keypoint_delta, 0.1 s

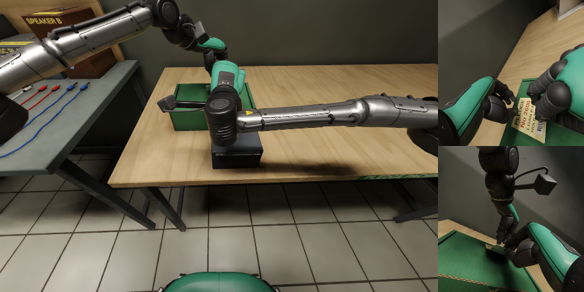R 1 207 402, -3 65 76, 15 -74 65, 0, tips 15 40 123, 25 49 125, 7 52 124, -10 44 56, -22 42 51. L 0 215 484, 17 97 16, -73 23 -65, 11, tips 15 -34 124, 21 -59 126, 4 -60 125, -13 -60 122, -28 -62 109. Base. Head 0 30. Camera 334, 0 76 65, 100 0 0

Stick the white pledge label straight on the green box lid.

R500500500t503515494i496490495m499491495r500499500l501499501 L503518499503498504497500498t500500500i500500500m500500500l500500500 B500500500
